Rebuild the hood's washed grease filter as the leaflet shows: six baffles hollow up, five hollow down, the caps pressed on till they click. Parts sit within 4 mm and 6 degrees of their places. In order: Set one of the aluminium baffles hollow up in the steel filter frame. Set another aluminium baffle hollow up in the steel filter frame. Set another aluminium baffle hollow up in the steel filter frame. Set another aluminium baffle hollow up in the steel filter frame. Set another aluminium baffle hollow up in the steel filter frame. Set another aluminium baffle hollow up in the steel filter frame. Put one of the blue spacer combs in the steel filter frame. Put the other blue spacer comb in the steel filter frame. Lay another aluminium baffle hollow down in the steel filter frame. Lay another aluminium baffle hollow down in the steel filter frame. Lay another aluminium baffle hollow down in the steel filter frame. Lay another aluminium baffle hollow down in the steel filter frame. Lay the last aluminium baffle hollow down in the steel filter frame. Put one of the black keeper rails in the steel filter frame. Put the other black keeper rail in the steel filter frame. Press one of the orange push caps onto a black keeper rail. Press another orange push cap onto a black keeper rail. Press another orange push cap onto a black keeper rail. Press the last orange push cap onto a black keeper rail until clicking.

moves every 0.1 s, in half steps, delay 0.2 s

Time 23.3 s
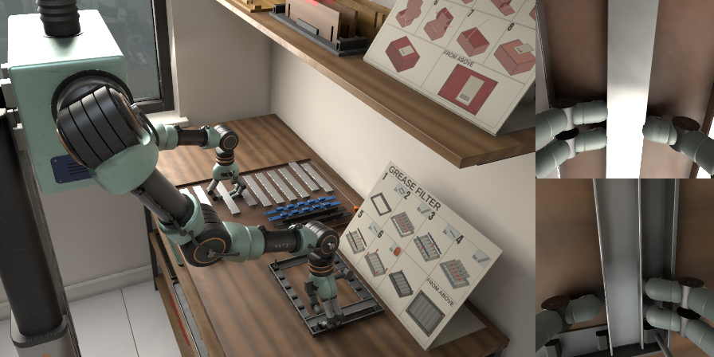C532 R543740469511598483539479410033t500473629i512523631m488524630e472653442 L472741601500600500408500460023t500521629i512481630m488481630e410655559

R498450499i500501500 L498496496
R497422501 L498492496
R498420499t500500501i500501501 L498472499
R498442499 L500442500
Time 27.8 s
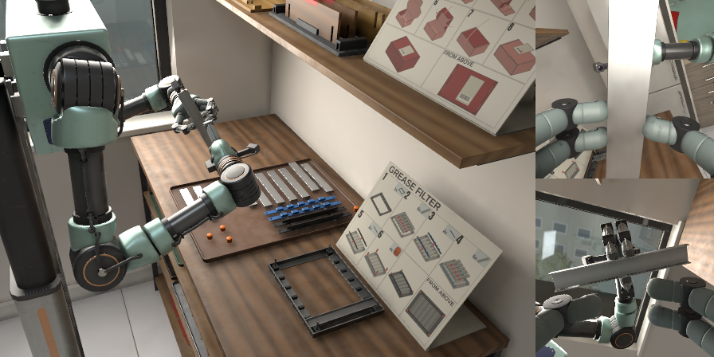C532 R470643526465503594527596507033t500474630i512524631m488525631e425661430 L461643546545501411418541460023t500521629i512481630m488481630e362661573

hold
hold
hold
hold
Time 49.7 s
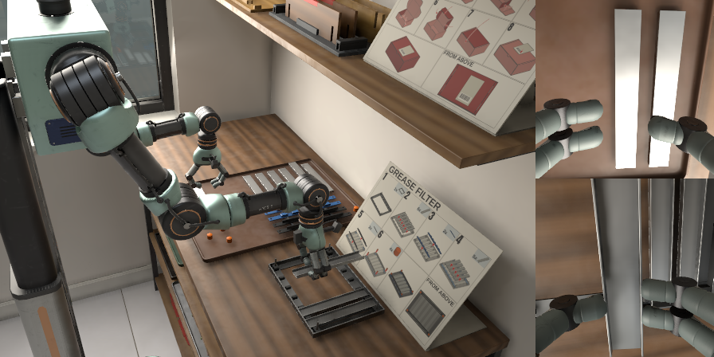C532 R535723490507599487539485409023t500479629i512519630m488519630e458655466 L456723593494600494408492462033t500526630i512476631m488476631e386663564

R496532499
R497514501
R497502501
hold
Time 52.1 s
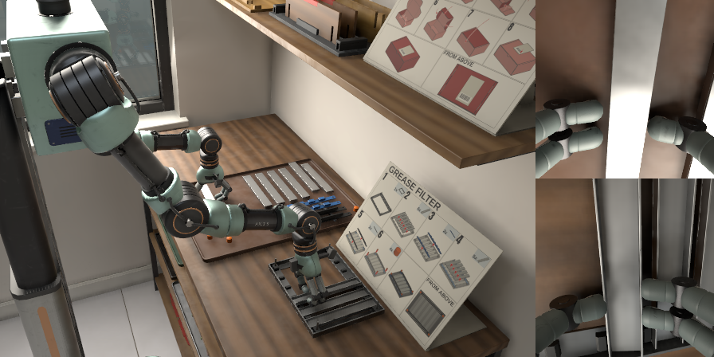C532 R535740487514598483540479411023t500479629i512519630m488519629e459654467 L460741596500600500408500460033t500526629i512476630m488476630e389663565

Rt500498500i500502500m500502500 Li500505500m500505500
Rt500497500i500503500m500503500 Lt500502500i500500501m500501500
Rt500497500i500503500m500503500 Lt500499499i500501499m500502499
Lt500496497i500503498m500503498
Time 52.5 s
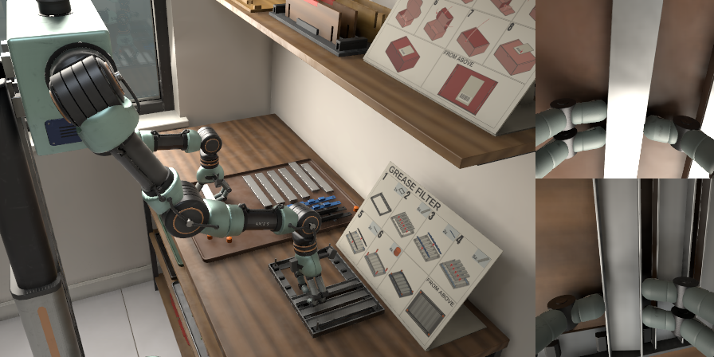C532 R535740487514598483540479411027t500477630i512520631m488520630e459654467 L460740596500600500408500460025t500522630i512480630m488480631e389663565

Rm500502500 Lt500493497i500504498m500505498
Rm500502500
Rm500502500 Lt500494498i500505499m500505499
Ri500501500
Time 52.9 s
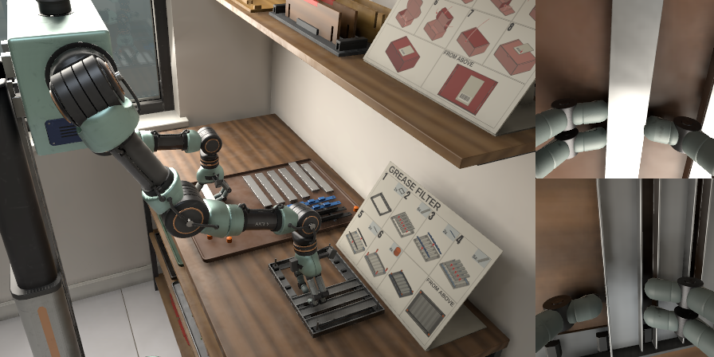C532 R535740487514598483540479411032t500474629i512523631m488522630e459654467 L460741596500600500408500460024t500521628i512481630m488480630e389663565

Lt500494498i500506499m500506499
hold
R498496499
R498494499
R498482499
R497466501m500501501
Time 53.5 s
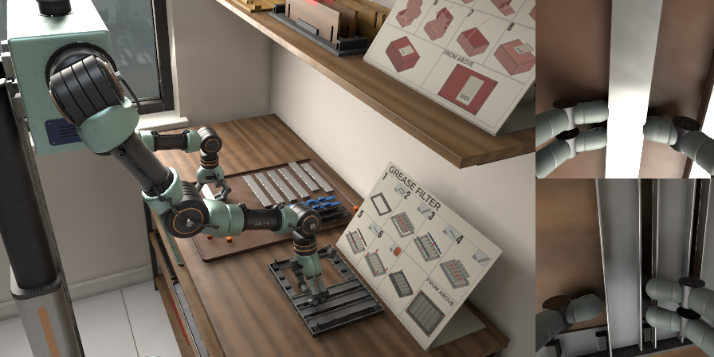C532 R535740487514598483540479411033t500474629i512524631m488524629e459655467 L460741596500600500408500460023t500521629i512481630m488481630e389663565

R497436501 L497498498
R497414501 L497488498
R498428499 L497460498
R499454502502500501500 L499432497
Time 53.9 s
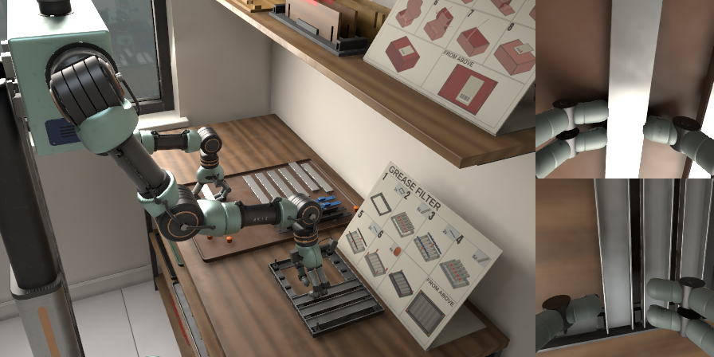C532 R535730487514598483540479411033t500474629i512524631m488524630e456656465 L460740596500600500408500460023t500521629i512481631m488481631e389663565

R499466516510502499500 L513418487494508494500
R503462535521504497500 L531418470484518487500
R506440568541504496500 L555430448470532476500
R507416595558504495500 L577440429461544465500
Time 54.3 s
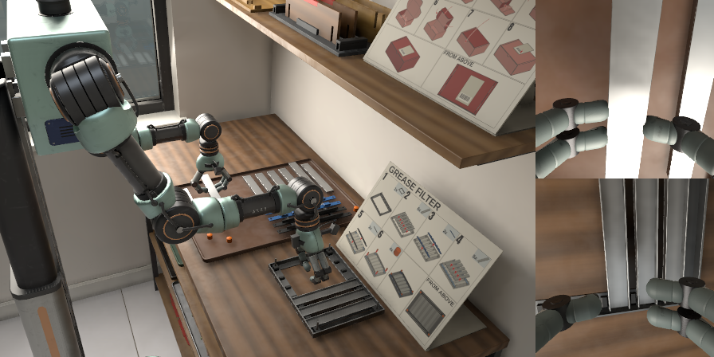C532 R536719491515598490539485409033t500474629i512524631m488524630e454657464 L463725593504600495406502465023t500521629i512481631m488481631e387663563

R497404603563502498500 L585440421458552458500
R486400603564498504500 L586428420460552452500
R473400597564494511500 L580414421460550448500
R459396593567492515500 L576402423462550442500
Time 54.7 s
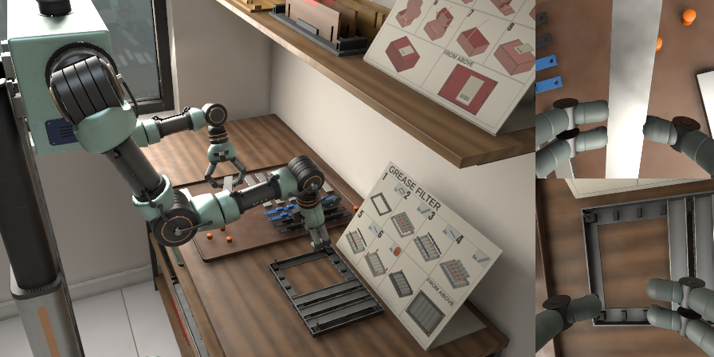C532 R536703510517595526538518409033t500474629i512524631m488524630e454657463 L478713579522592467402520492023t500521629i512481631m488481631e391662565

R442396586567488522500 L568394432464546438500
R426392581569484530500 L562382438464544434500
R413390565569480537500 L551372447465538432500
R403386549570478546500 L546364456468534429500
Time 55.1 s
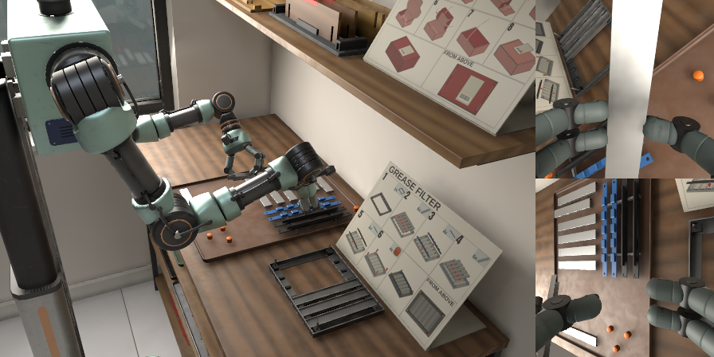C532 R526681530503574567538561430033t500474630i512524631m488524630e454658460 L494692563538567436420558513023t500521629i512481631m488481631e398660568

R402386529568476549500 L536360464469530427500
R403388513566474553500 L529358471469526427500
R418402509556476546500 L516370482472520434500
R435424512543482537500 L509388489477514444500
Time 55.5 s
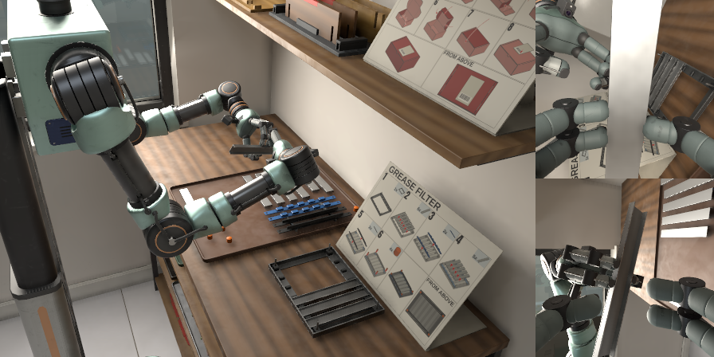C532 R504654540470525592516596479033t500474630i512524631m488524630e451659455 L504660553544523413469595509023t500521629i512481631m488481631e406657572

R456456519525490521500 L505430496485508464500
R475484524 L501472498493504486500
R489496517503498502500 L498492499
L498498499498500499500
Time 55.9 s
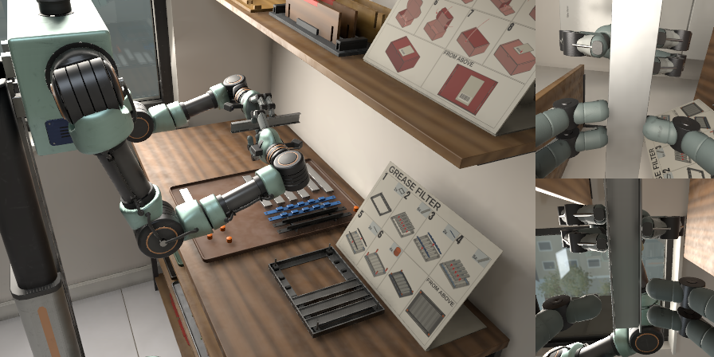C532 R494643544460501592500600499033t500474630i512524631m488524630e446660458 L506643551540501409496600499023t500521629i512481631m488481631e410656573

L497498498
hold
R497498498
R494498501
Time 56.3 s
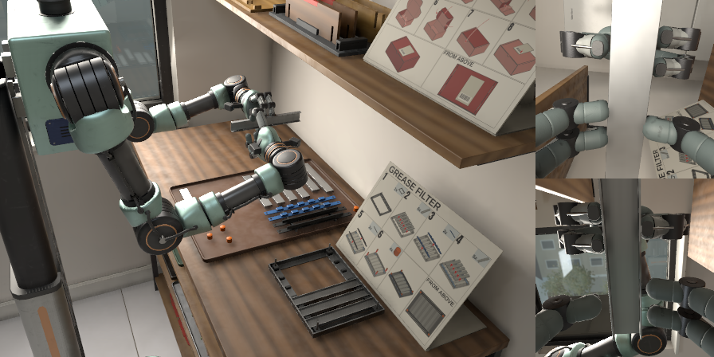C532 R494643544460500592499600500033t500474630i512524631m488524630e446660459 L505643551540500408497600499023t500521629i512481631m488481631e410656573

R493500507 Lt500494498i500506497m500506497
R489500514499500502500
R486498517501500503500
R486498517
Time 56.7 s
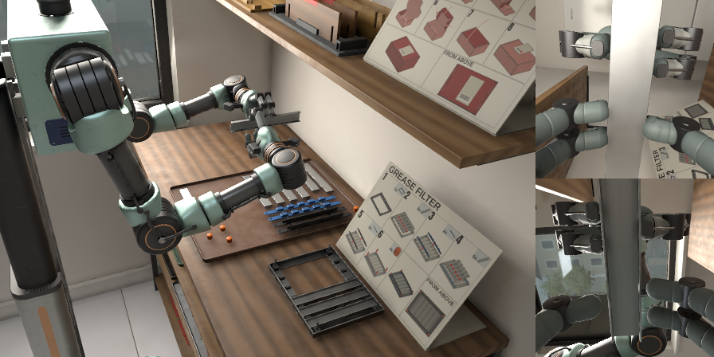C532 R493644546460500592499600500033t500474630i512524631m488524630e445660461 L505643551540500408497600499023t500522629i512482630m488481630e409656573

R493498510 L498498499
R496498502
R498498499
hold
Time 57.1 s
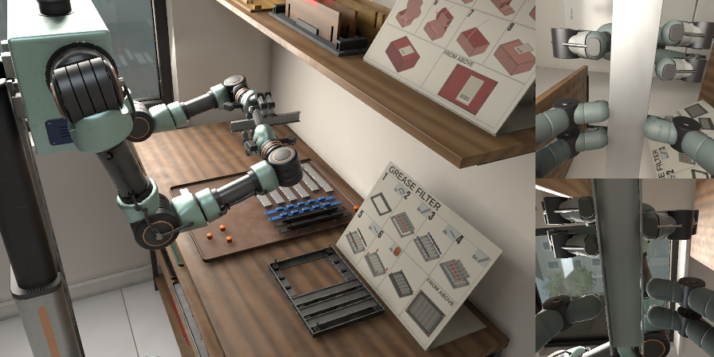C532 R492643548460499592498600500033t500474630i512524631m488524630e444660463 L505643551540500408497600499023t500522629i512482630m488481630e409656573

Rt500505500i500496500m500496500
Rt500506500i500495500m500495500
Ri500495500m500495500
Rt500501500i500495500m500495500
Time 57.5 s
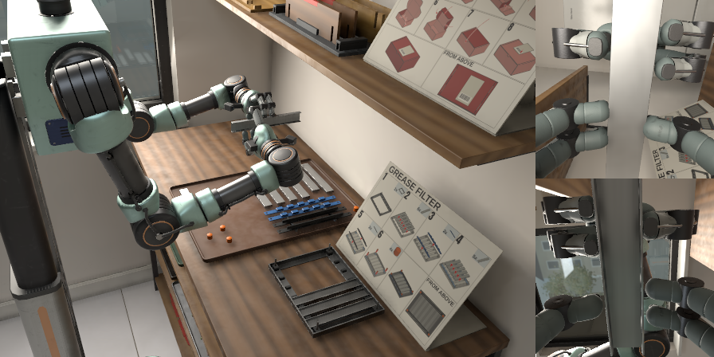C532 R492643548460499592498600500029t500476630i512522631m488523630e444660464 L506643551540500408497600499023t500522629i512482630m488481630e410656573

Rt500500499i500498499m500499499
Rt500503497i500496498m500497498
Rt500507496i500495497m500495497
Ri500494497
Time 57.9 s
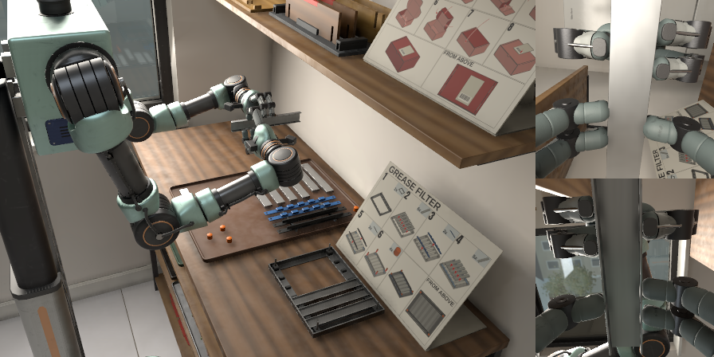C532 R492643548460499592498600500025t500478629i512520631m488520630e444660463 L506643551540500408497600499023t500522629i512482630m488481630e410656573

Rt500508497i500493497m500494498
hold
Rm500494498
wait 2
Lt500497499i500503499m500503499
Lt500501500i500501500m500501500
Lt500502500i500499500m500498500
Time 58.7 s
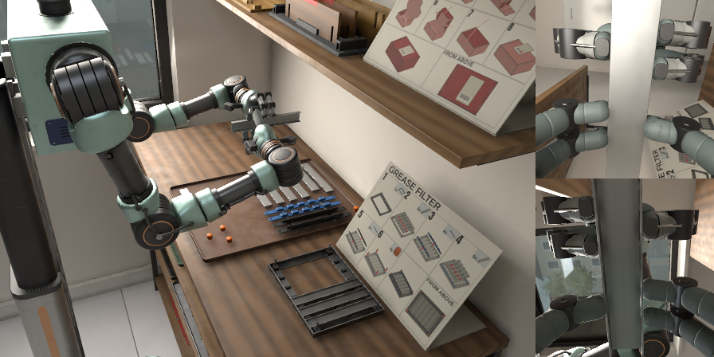C532 R492643548460499592498600500023t500479629i512519630m488519630e444660464 L506643551540500409497600499023t500522629i512482630m488481630e410656573

Lt500502500i500497500m500497500
Lt500503500i500496500m500496500
hold
Lt500501500i500497500m500497500
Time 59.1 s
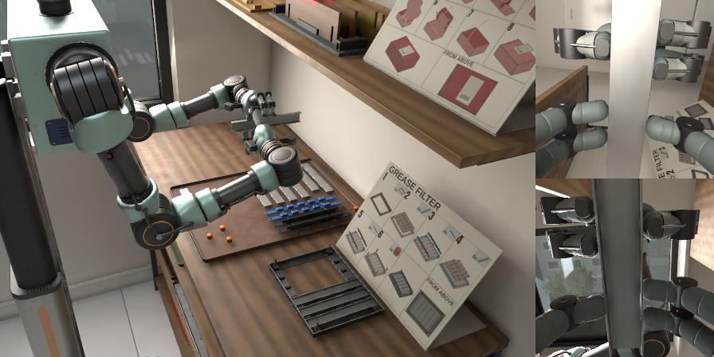C532 R492643548460499592498600500023t500479629i512519630m488519630e444660464 L506643551540500408497600499028t500524630i512480631m488479630e410656573

hold
hold
Li500499500
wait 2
L497498501
L496498502
R498498496 L492498512
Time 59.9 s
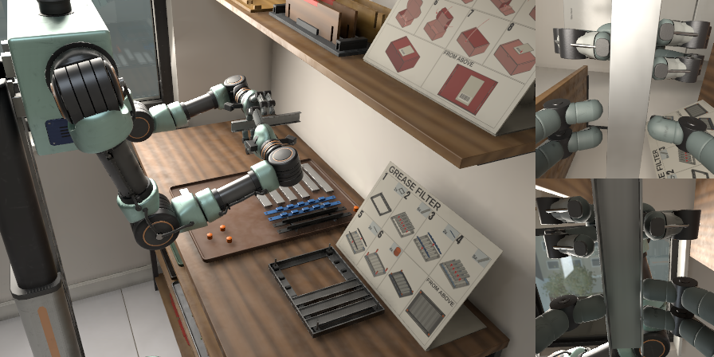C532 R492643548460499592498600500023t500479629i512519630m488519630e444660463 L506643551540500408497600499033t500526630i512476631m488476631e410656573

R501498491 L484500528
R513512492493504493500 L477518535503498509500
R528536497480508482500 L473550527510496525500
R548562503464514472500 L469586515518492543500
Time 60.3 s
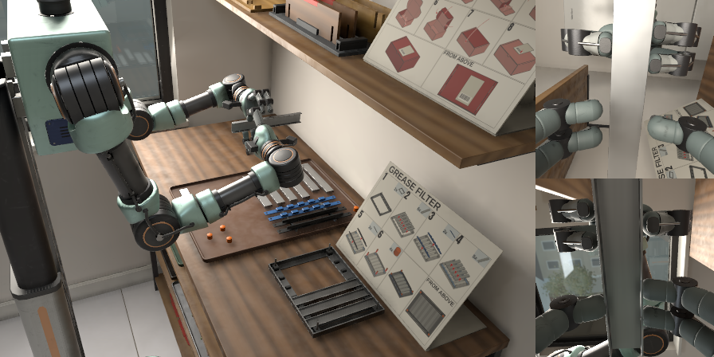C532 R492644547460500592499600500023t500479629i512519630m488519630e444660463 L504644555541501409496600499033t500526630i512476631m488476631e408656576

R567586503451518461500 L465620506526486560500
R581600493443522456500 L458638502529482569500
R585604476437522457500 L451638506530478572500
R584602459435520460500 L443630518531472570500
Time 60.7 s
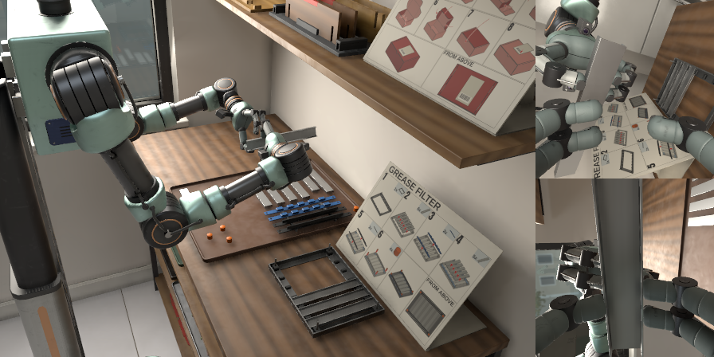C532 R505660548473533590519594471023t500479629i512519630m488519630e448659463 L497665559542528414461592511033t500526630i512476631m488476631e401658577

R576604445435518465500 L435624527534468570500
R566602431435514472500 L425616535535464568500
R553598422436512477500 L421604541535462563500
R541596415437508483500 L415594547537458560500
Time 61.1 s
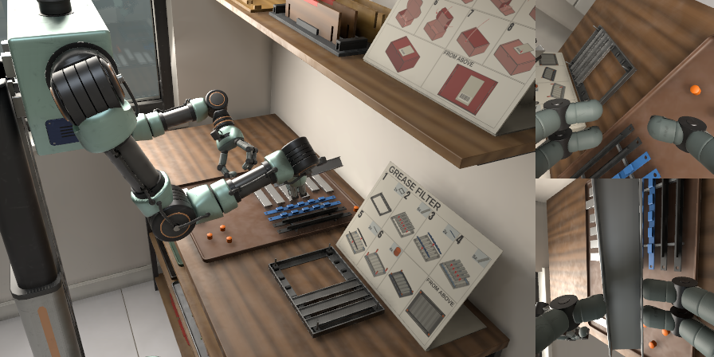C532 R524686536501578563535559427023t500479629i512519630m488519630e452657468 L483697565532570436415552514033t500526630i512476631m488476631e391662570

R528594409438504488500 L409582553539454557500
R514594402435500494500 L401572557542452553500
R504596395433498497500 L396560561544450550500
R494592399437496502500 L401544560543452544500
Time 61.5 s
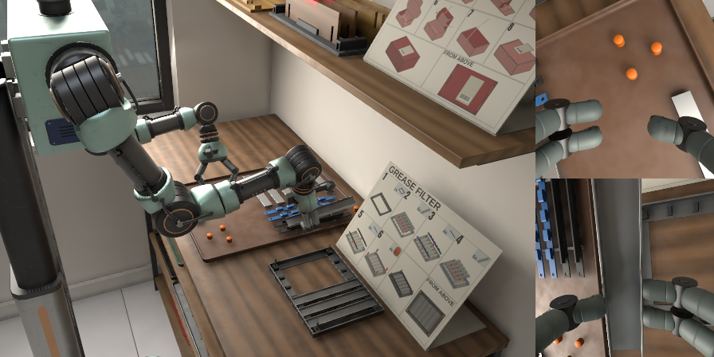C532 R531704519510595529536523410023t500479629i512519630m488519630e453656469 L466714575517591462401516495033t500526630i512476631m488476631e384663565

R490582410445494505500 L414528551539458535500
R491576432459494504500 L437516538531470525500
R493570462477496502500 L465508520517484514500
R495558485 L488502507506494506500
